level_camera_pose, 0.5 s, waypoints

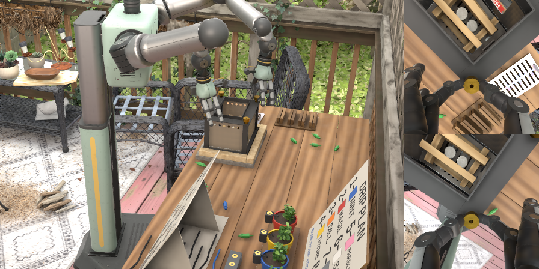R 37 915 1899, 13 99 9, 39 3 -92, 17, tips 0 -19 144, 23 87 141, 0 16 146, -23 87 141. L 253 916 2066, -13 99 -9, -46 2 89, 18, tips 0 19 144, 23 -80 144, 0 -17 146, -23 -80 144. Base. Camera 1113, 1 47 88, 100 -2 0
R509729725513599509539503408017t500500500i500500500m500500500r500500500 L563729766487599491454502589018t500500500i500500500m500500500r500500500 B500500500

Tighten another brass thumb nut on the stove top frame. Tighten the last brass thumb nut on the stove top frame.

R509729725512599509438515423003t500529485i500501499m500458473r500501499 L563729766487599491559515579002t500472485i500503501m500542472r500502500
